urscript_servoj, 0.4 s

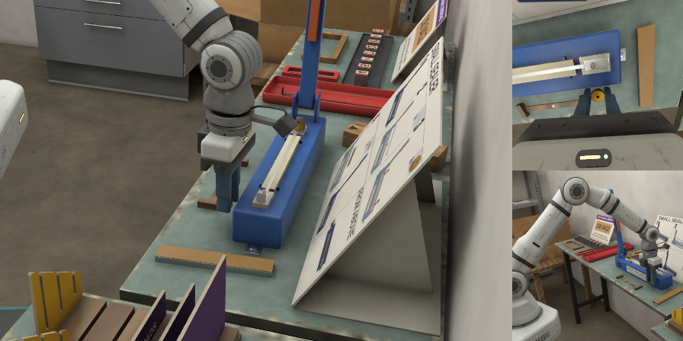R joints 30 40 93 1 48 -7, 566 -287 49, 0 1 -100, -40 -92 -1, 24. Torso joints 443. Base. Camera 506 -1198 592, 10 88 -47, 100 -9 4
servoj([0.5185, 0.6959, 1.6207, 0.0090, 0.8327, -0.1148])
rq_move(199)
set_torso([0.443])
set_base([0.000, 0.000, 0.0000])

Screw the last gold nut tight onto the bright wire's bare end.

servoj([0.5157, 0.6143, 1.5497, 0.0052, 0.9854, -0.4148])
rq_move(220)
set_base([0.000, 0.000, 0.0001])
